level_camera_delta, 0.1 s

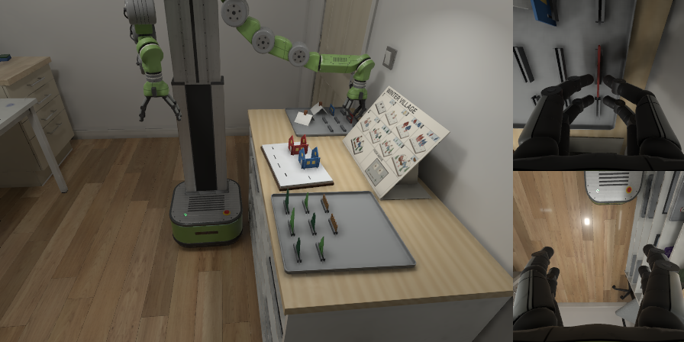R -378 517 1130, 0 100 0, 99 0 11, 126, tips 18 -74 147, 18 74 147, -18 74 147, -18 -74 147. L 506 616 1412, 0 100 0, 100 0 10, 13, tips 18 14 147, 18 -15 146, -18 -14 147, -18 15 146. Base. Camera 1524, 1 57 82, 100 -3 0

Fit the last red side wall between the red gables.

R500500500 L500502500500500500492t500495500i500504500m500505500r500497500 B500500500
